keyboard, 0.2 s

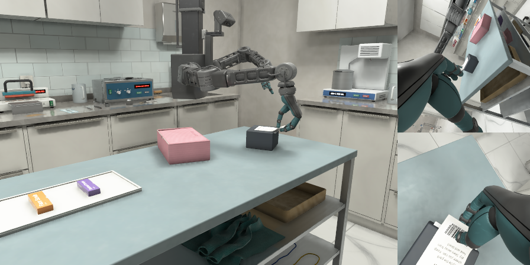R 337 268 1183, -44 87 22, 79 49 -38, 6, tips 15 33 124, 21 55 126, 4 54 125, -12 53 122. L 414 175 1778, 25 81 -53, 56 33 76, 96, tips 15 12 123, 21 -106 124, 4 -106 125, -13 -107 121. Base. Camera 356, 0 24 97, 100 1 0

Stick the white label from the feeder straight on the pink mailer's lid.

R> a4 r5 w3 x5 thumb 1 5 -1 index -1 -2 -1 middle 0 2 -1 ring 0 -2 0
